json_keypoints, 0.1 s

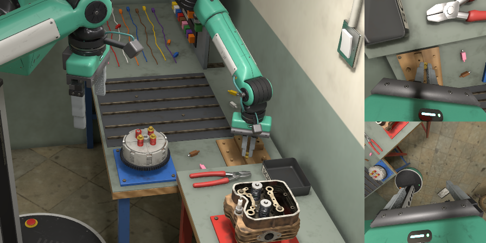R 394 -424 502, 0 0 -100, 0 -100 0, 110. L 688 105 64, 0 -1 -100, -100 -4 0, 9. Base. Camera 728 -1354 1138, -14 82 -56, 98 20 5
{"right": {"points": [394.0, -424.1, 622.4, 393.8, -358.9, 502.5, 393.8, -488.9, 502.3]}, "left": {"points": [687.1, 105.4, 184.2, 673.4, 103.9, 64.1, 701.9, 105.2, 64.3]}, "base": [0.0, 0.0, 0.000]}

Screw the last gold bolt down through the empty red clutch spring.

{"right": {"points": [394.2, -424.1, 622.2, 394.0, -359.0, 502.2, 394.1, -489.0, 502.2]}, "left": {"points": [667.5, 100.9, 193.3, 657.1, 97.8, 73.3, 676.9, 102.1, 73.2]}}
